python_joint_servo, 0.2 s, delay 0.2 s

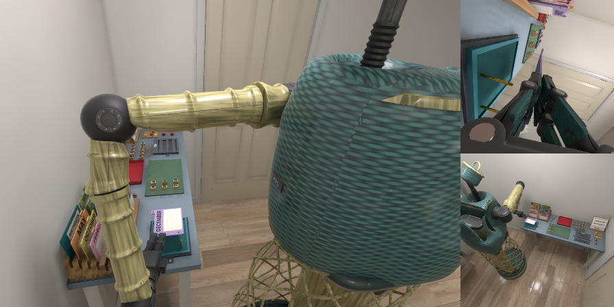R joints 94 -10 22 98 -68 -103 -79, 512 -175 902, -16 -98 -9, 0 -9 100, 3. Torso joints 826. Base. Camera 441 429 1596, -23 -84 -50, -97 21 8
arm.servo_j([1.633, -0.170, 0.382, 1.712, -1.188, -1.802, -1.380])
arm.gripper.move(0.003)
torso.move(0.826)
base.move(0.000, 0.000, 0.000)

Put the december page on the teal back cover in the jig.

arm.servo_j([1.601, -0.177, 0.369, 1.691, -1.189, -1.792, -1.381])
arm.gripper.move(0.000)
